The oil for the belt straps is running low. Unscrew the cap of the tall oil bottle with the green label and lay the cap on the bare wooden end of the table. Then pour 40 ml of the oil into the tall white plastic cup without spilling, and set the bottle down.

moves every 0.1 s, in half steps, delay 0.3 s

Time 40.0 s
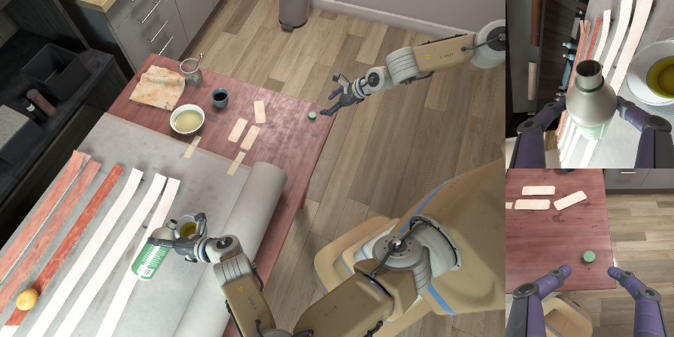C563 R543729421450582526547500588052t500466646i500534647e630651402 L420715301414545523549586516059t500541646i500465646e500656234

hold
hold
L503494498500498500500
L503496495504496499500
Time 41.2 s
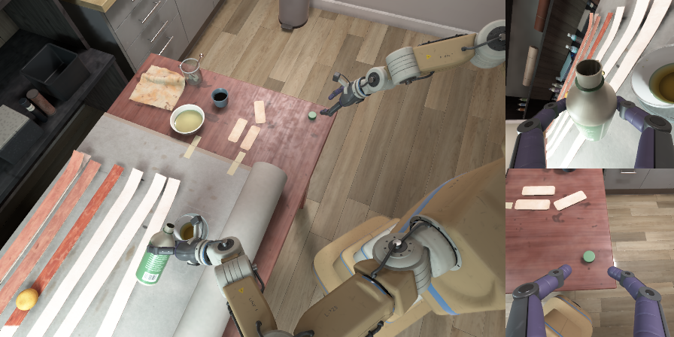C563 R543729421450582527547500588052t500466646i500534647e630651402 L419716297412544519548580536059t500541646i500465646e500656234

L504500479527476496500
L504498479527476496500e499514498
L503498478523480497500e504532486
L502496480519484498500e512544483
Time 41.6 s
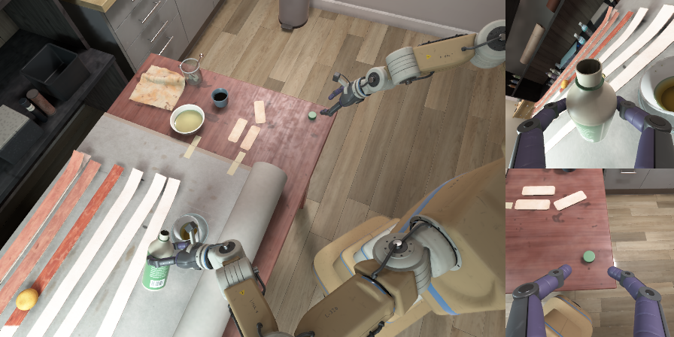C563 R543729421450582527547500588052t500466646i500534647e630651402 L419716293411544514542568560059t500541646i500465646e500656233

L502496486516486498500e511552488
L502496486517486496500e514560489
L502496486520484497500e517570489
L502498480526480497500e521574494
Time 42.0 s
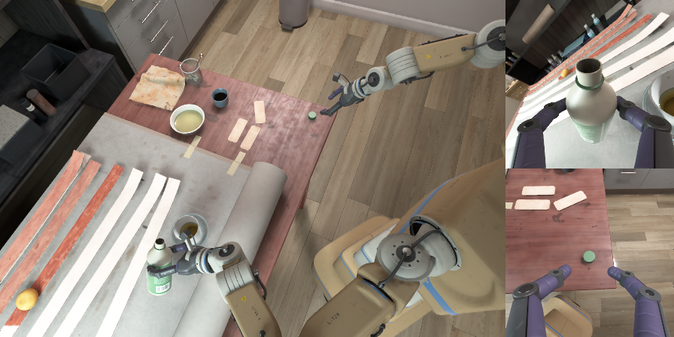C563 R543729421450582526547500588052t500466646i500534647e630651402 L419717288411544508535556575059t500541646i500465646e502661230

L502498480527478496500e520580497
L500498477529478495500e522580505
L498498476530478496500e523576513
L497500474529478498500e521568517
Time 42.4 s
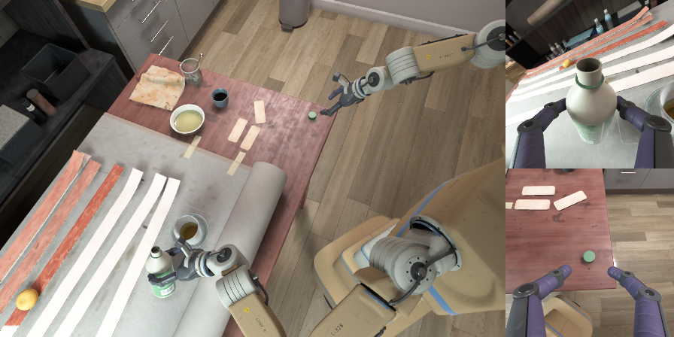C563 R543729421450582526547500588052t500466646i500534647e630651402 L419718284411546504526542587059t500541646i500465646e507676227

L498502471527478496500e518560519
L498502471526480497500e516550520
L497502474523482497500e512538518
L497504477519484498500e508528517
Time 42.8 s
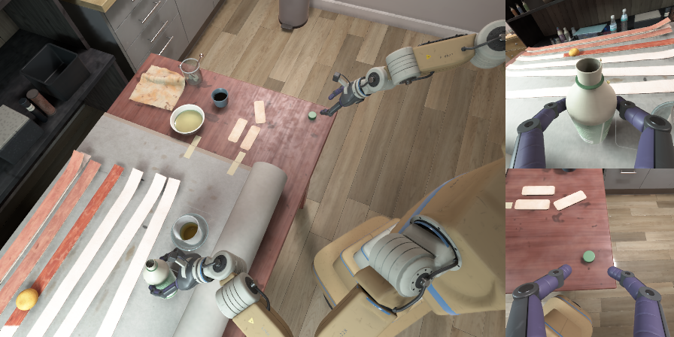C563 R543729421450582527547500588052t500466646i500534647e630651402 L418720279413549500512521597059t500541646i500465646e512692229

L498506481514488499500e507520512
L499506486510492500500e506518511
L501504492e505514509
L503502498
